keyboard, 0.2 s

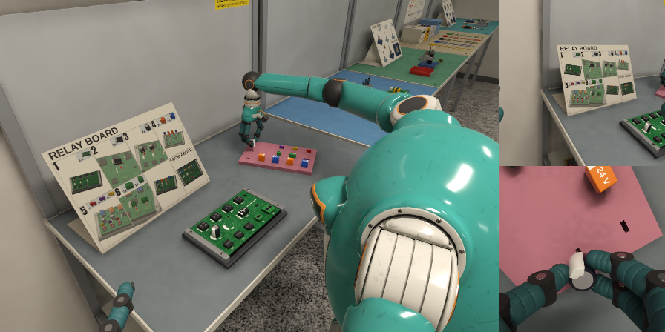R 6 598 1096, -1 100 -2, -72 -2 -69, 13, tips 0 -17 145, 12 12 146, -12 13 146. L -219 337 202, -37 7 93, 92 -6 38, 126, tips 0 75 145, 12 -74 147, -12 -74 147. Base. Camera 664, 0 55 84, 100 1 0

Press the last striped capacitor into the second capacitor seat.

R> r1 x13
